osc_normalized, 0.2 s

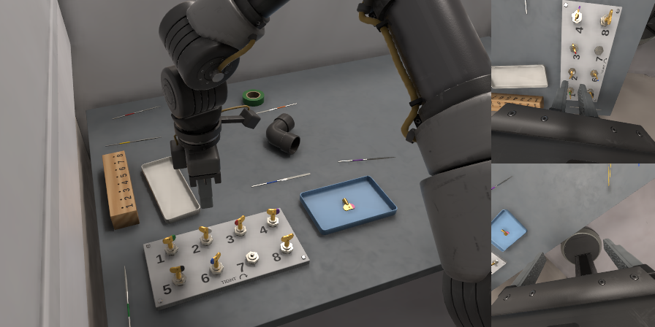R 457 6 230, 0 0 -100, 0 -100 0, 110. L 380 571 136, 0 0 -100, -97 -25 0, 20. Camera -122 465 637, 76 6 -65, 6 -100 -1

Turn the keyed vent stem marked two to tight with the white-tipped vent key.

[0.000, 0.000, 0.000, 0.000, 0.000, 0.000, -1.00, 0.000, 0.024, -0.168, -0.005, 0.000, -0.309, 0.63]
